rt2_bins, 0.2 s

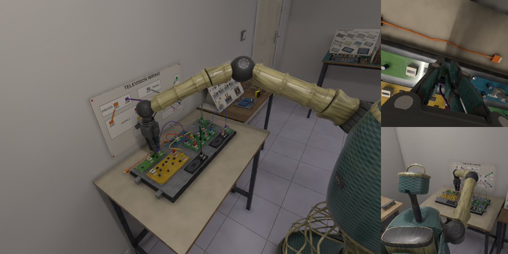R 975 -190 68, -2 0 -100, -43 -90 0, 13. Base. Camera 584 549 718, 20 -81 -55, -98 -20 -7

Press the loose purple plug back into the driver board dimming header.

0 129 128 131 128 128 128 247 128 128 128
